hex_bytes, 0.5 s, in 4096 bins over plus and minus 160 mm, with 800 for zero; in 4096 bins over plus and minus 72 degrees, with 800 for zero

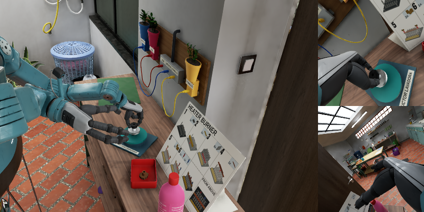R -85 428 586, 90 25 36, 36 3 -93, 96, tips 15 -12 123, 21 106 124, 4 106 125. L -76 775 1038, -1 100 1, -88 0 -48, 15, tips 16 -25 124, 16 -66 125, 6 -44 65. Base. Camera 877, 3 54 84, 100 -5 0

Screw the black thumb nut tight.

80080080080080080000080080080080080080080080080081180D8057FE7F9E11FFF8008008008008008008017F37E6800800800
